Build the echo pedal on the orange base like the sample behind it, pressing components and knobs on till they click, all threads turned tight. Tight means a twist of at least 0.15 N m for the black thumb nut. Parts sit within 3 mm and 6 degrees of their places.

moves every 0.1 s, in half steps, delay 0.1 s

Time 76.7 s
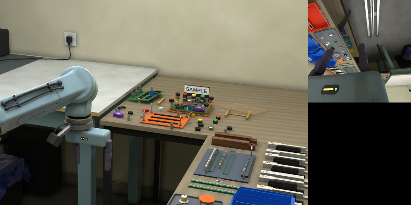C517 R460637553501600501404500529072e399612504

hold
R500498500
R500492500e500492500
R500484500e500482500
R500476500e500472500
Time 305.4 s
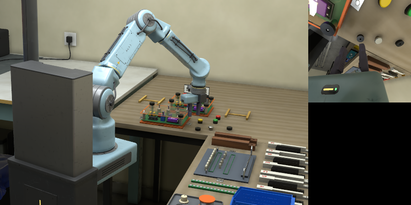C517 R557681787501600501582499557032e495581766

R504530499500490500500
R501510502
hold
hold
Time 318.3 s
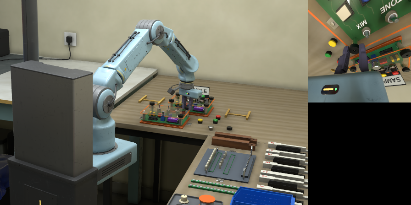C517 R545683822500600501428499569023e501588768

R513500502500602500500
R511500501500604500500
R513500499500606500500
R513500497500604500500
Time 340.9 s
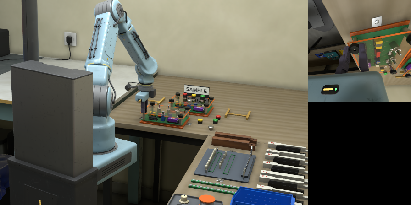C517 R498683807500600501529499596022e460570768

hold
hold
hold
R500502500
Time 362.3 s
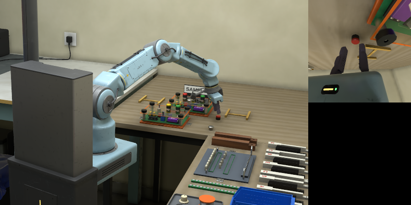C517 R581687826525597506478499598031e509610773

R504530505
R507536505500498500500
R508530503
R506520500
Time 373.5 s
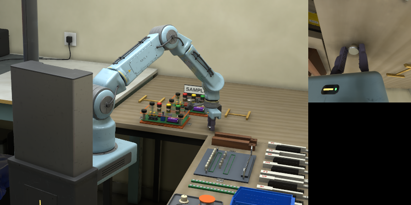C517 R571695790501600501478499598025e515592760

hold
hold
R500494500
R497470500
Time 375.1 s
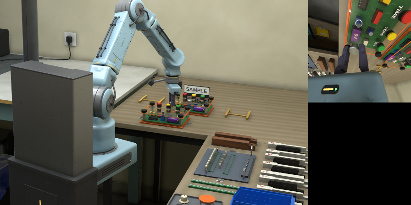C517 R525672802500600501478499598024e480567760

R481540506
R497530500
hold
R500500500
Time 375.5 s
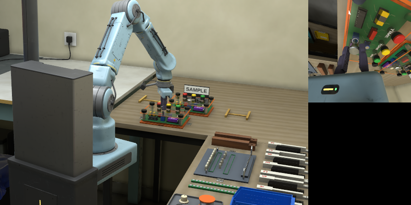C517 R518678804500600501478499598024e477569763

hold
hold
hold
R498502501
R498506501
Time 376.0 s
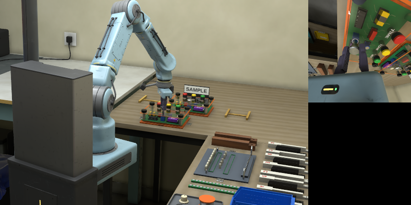C517 R518678804500600501478499598024e477569763

R497508500
R499508498
R500506500
R500508500
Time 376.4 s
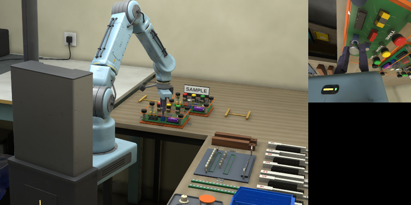C517 R518679804500600501478499598024e477569764

hold
R500508500498500501500
hold
hold
hold
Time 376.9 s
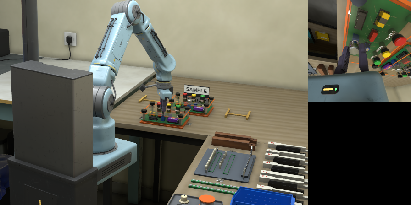C517 R518679804500600500478500598024e477570764

R500506500
R499504498
R500502497498500501500
R499502496
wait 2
R500506500
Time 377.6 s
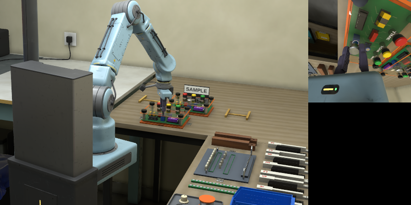C517 R518679804500600499478500598024e477570764

R500508503
hold
hold
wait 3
R501506502503500500500
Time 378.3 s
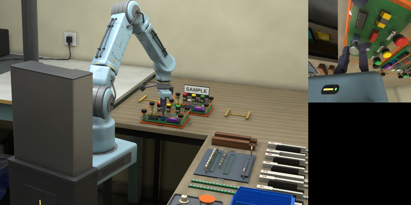C517 R518679804500600499478501598024e477570764

R501504502
R503502503
hold
R500502503
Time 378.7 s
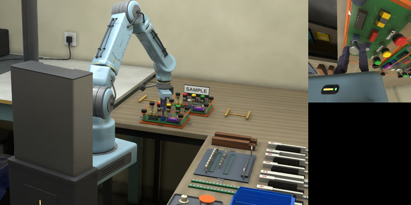C517 R518680804500600500478500598024e478570764

R496500501
hold
R496500498
R496500495
R497500497500500500500
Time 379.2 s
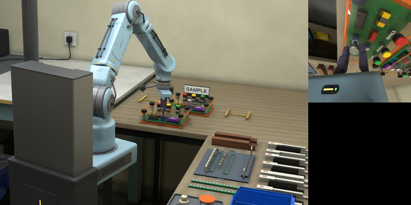C517 R518680804500600500478500598024e477570764

R499500496
R500500497
R502500499
R501500502
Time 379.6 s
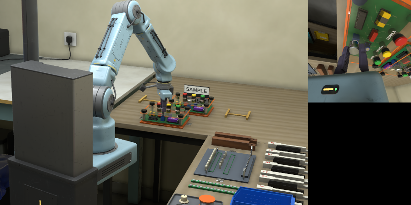C517 R518680804500600501478500598024e478570764

R498500501
R497500500
R499502498
R499504498
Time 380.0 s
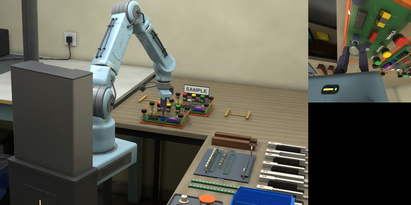C517 R518680804500600500478500598024e478570764

hold
hold
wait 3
R497510500
R499518498
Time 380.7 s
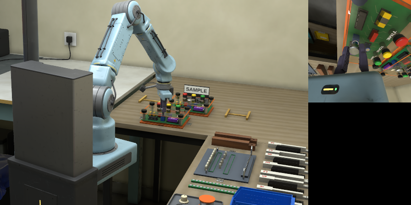C517 R518680804500600500478500598024e478570764

R500520500
R500520500
R499526498
R499534498
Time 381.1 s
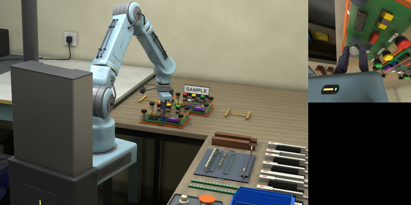C517 R518682804500600500478500598024e478571765

hold
hold
R499516498
R499504498
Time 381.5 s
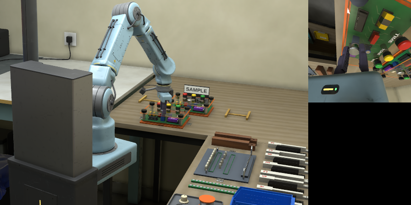C517 R518683804501600500478500598024e478572766

R499502498
hold
hold
R500500500
R500496500
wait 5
R500496500501500502516
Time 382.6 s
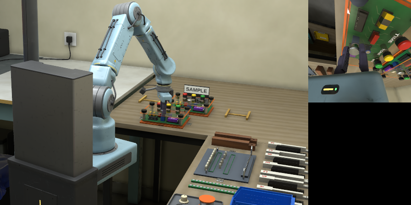C517 R518683804500600500478500598024e478572765

hold
hold
hold
hold
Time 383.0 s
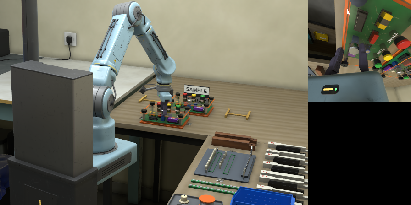C517 R518682804500600500478500598040e479571765

hold
R500502500
R500504503
R500490503
R498464501
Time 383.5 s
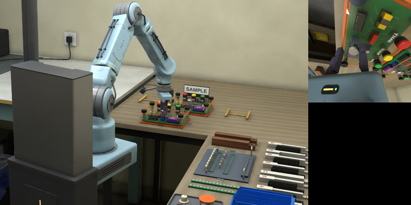C517 R518683804500600500478500598040e479571765

R493442492
R487430479
R477432459
R468442438
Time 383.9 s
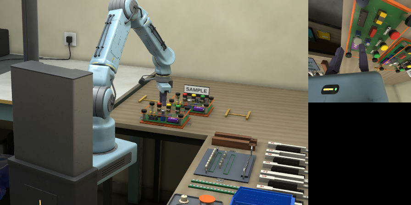C517 R516669801500600501478499598040e475565759

R460452426
R459454425
R458456428
R460456426
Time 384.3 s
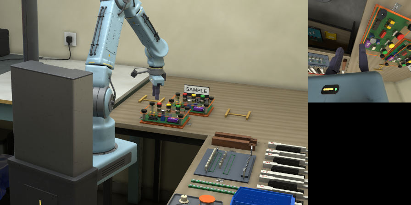C517 R508658786500600501478499598040e468552744

R464460434
R471470448
R481482469
hold
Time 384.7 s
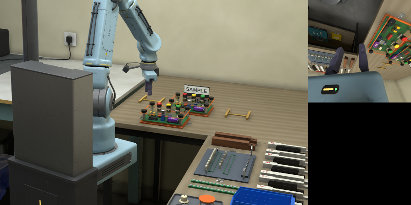C517 R500651773500600501478499598040e463544728

hold
hold
hold
hold
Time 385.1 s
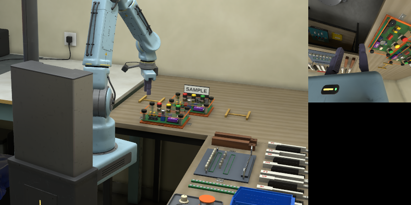C517 R500650772500600500478500598040e462543726

R500500500
hold
hold
hold
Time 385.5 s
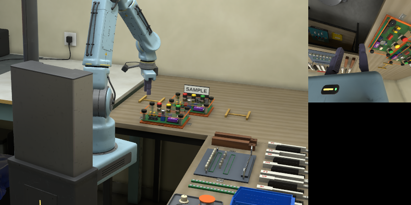C517 R500650772500600500478500598040e462543726

hold
hold
hold
hold
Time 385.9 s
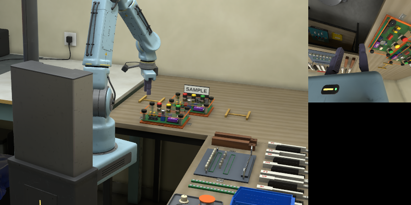C517 R500650772500600500478500598040e462543726

done
